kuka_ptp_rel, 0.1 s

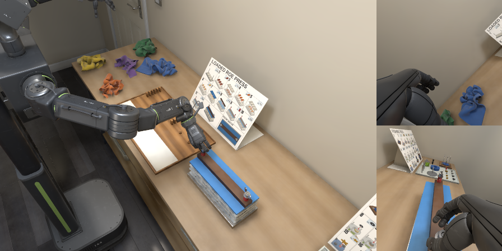R joints 93 59 -117 83 50 -80 152, 567 -504 186, 41 -14 -90, -29 -96 1, 25, tips 12 21 104, 20 58 106, 5 59 105, -8 33 55, -18 33 50. L joints 140 79 -118 113 83 -63 31, 512 344 452, 20 -2 -98, -98 9 -20, 81, tips 13 10 103, 18 -89 104, 3 -90 105, -11 -90 102, -24 -88 86. Torso joints 860. Base. Camera 76 -1103 1082, 39 58 -71, 83 -55 0

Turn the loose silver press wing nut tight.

R: PTP_REL {A1 2.13, A2 -2.42, A3 -4.11, A4 -2.30, A5 3.93, A6 0.01, A7 2.44}
R: GRIP(22.3)
L: PTP_REL {A1 0.59, A2 -0.08, A3 -0.68, A4 -0.01, A5 0.08, A6 0.15, A7 0.02}
